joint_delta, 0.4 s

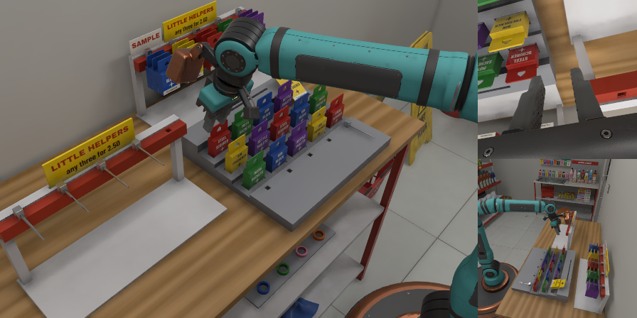R joints -1 -5 99 -7 68 22, 678 -15 213, 31 -11 -94, 34 94 0, 30. Camera 313 716 854, 28 -68 -68, -91 -40 2

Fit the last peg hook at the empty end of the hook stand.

R604441592529455394500
